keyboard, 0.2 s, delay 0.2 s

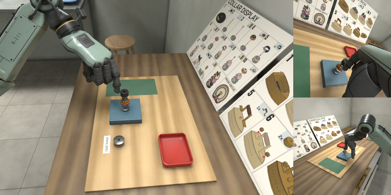R -128 376 508, 5 100 -3, 85 -6 -52, 63, tips 20 -1 149, 19 111 151, 8 52 90, -13 48 80. Camera 480, 2 65 76, 100 -3 0

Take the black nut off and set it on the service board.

> d22 s7
